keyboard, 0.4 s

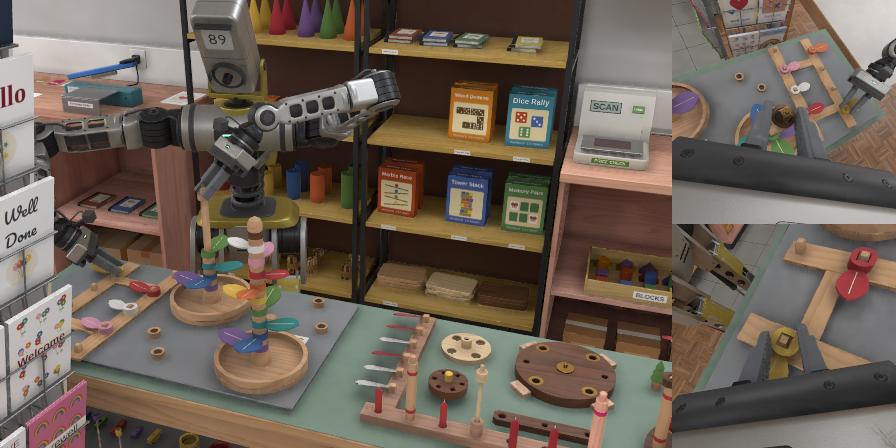R -543 900 1683, 73 67 13, 19 -2 -98, 30. L -287 641 1551, -62 69 -38, -53 0 85, 26. Base. Camera 1800, 0 42 91, 100 0 0

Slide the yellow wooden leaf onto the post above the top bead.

R> r7 i1 j2 x30 L> f72 x10
